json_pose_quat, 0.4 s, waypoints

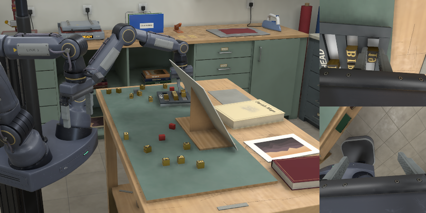R 381 -245 1095, 0 0 -100, -1 -100 0, 110. L 390 640 918, 7 4 -100, 86 51 9, 23. Base. Camera 1107 -1228 1587, -39 85 -36, 91 41 0
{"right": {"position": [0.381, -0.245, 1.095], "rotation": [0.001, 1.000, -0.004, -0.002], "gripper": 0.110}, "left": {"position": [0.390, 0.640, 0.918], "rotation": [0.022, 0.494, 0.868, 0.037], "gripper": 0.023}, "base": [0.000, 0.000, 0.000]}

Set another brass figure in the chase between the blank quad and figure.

{"right": {"rotation": [0.000, 1.000, 0.000, 0.000]}, "left": {"position": [0.390, 0.640, 0.911], "rotation": [0.004, 0.495, 0.869, 0.010], "gripper": 0.000}}
